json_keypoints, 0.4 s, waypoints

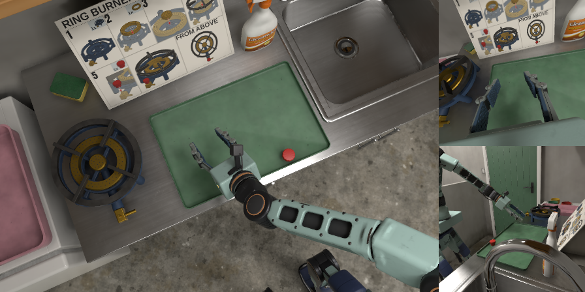R 671 39 1036, 78 1 -62, -1 -100 -3, 65. Base. Camera 467 139 1983, 18 -12 -98, -55 -84 0
{"arm": {"points": [576.8, 37.9, 1110.3, 671.4, 81.2, 1036.9, 670.2, -4.0, 1034.6]}, "base": [0.0, 0.0, 0.000]}

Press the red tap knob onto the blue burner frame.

{"arm": {"points": [517.5, -13.7, 1096.8, 618.7, -3.3, 1022.7, 597.1, -75.9, 1021.6]}, "base": [0.1, 0.0, 0.000]}
